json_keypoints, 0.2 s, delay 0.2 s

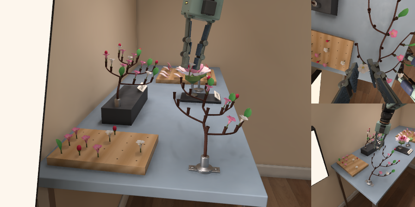R 495 -249 255, 14 14 -98, -87 -45 -19, 25. Base. Camera 472 582 401, 14 -94 -31, -99 -15 1
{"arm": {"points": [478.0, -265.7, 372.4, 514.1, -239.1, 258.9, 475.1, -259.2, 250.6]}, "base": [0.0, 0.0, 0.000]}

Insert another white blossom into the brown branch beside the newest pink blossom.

{"arm": {"points": [423.1, -296.9, 349.1, 466.6, -275.1, 237.4, 425.5, -282.2, 228.1]}, "base": [0.0, -0.1, 0.000]}
